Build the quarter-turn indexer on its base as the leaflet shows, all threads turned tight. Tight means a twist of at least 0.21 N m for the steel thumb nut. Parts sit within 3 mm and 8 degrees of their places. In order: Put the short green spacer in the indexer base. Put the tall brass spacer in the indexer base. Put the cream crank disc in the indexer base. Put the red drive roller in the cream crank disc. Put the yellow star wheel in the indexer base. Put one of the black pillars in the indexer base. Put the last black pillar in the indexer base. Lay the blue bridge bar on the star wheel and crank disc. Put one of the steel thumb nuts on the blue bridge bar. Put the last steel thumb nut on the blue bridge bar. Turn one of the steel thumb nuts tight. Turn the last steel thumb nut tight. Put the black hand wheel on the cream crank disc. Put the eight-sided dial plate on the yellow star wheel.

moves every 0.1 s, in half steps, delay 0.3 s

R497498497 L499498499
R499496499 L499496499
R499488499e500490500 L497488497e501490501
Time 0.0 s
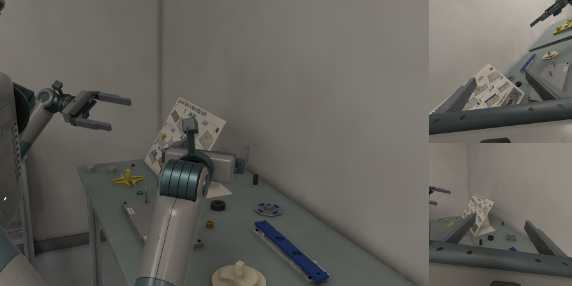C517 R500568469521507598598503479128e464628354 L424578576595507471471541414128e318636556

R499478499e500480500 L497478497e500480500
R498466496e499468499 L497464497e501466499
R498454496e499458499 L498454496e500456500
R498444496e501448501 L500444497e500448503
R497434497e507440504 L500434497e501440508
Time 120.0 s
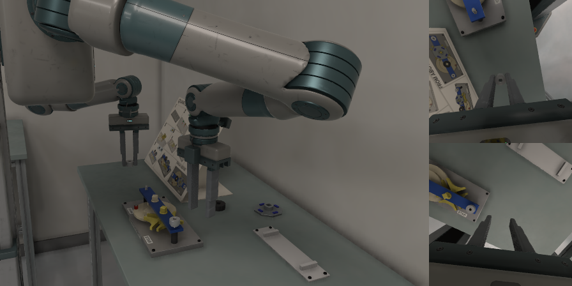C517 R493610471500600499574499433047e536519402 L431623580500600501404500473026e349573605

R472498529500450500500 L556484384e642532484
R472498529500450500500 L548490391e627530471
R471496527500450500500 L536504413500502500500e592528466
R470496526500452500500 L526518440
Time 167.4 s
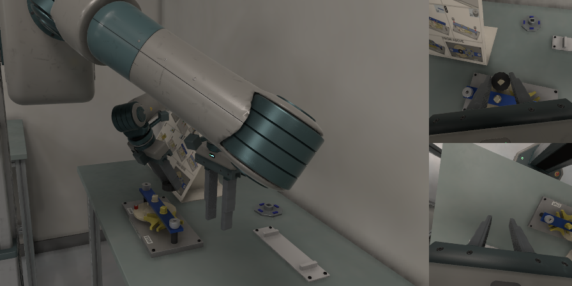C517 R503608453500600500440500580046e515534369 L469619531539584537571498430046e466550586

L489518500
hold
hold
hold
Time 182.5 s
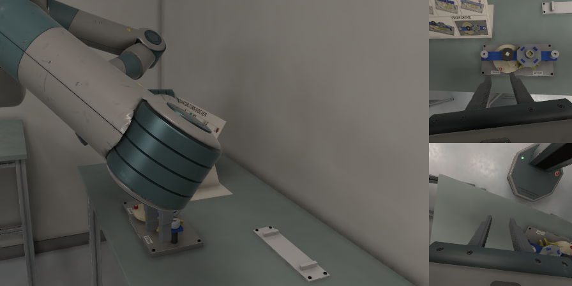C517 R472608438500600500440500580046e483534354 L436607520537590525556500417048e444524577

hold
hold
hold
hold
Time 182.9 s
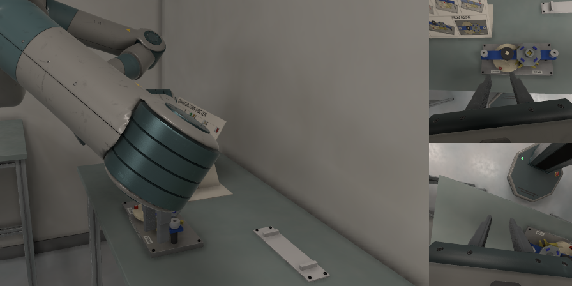C517 R470608438500600500440500580046e482534354 L434607519537589525556500417048e444525576

hold
hold
hold
hold
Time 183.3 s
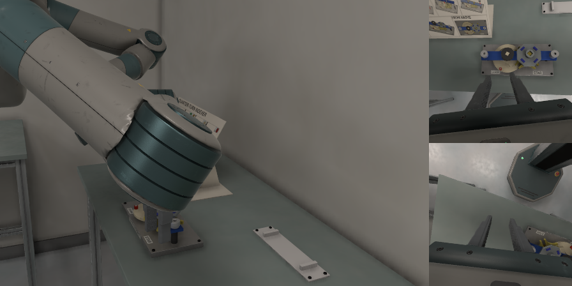C517 R471608438500600500440500580046e482534354 L434607520537589525556500417048e444525576

hold
hold
hold
hold
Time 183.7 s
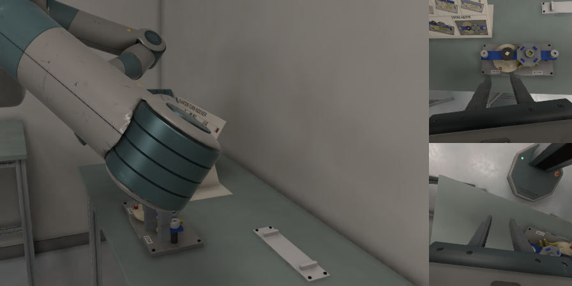C517 R471608438500600500440500580046e482534354 L434607520537589525556500417048e444525576

hold
hold
hold
hold
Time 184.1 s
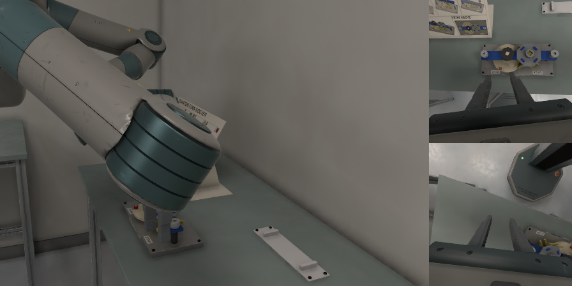C517 R471608438500600500440500580046e482534354 L434607520537589525556500417048e444525576

hold
hold
hold
hold
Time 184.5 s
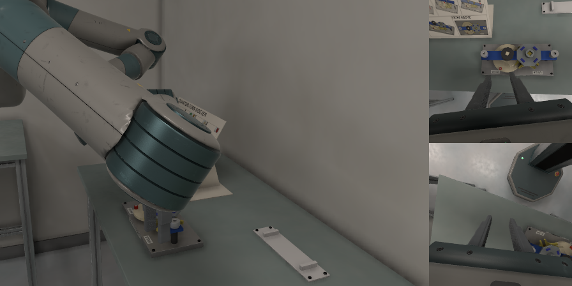C517 R471608438500600500440500580046e482534354 L434607520537589525556500417048e444525576

done
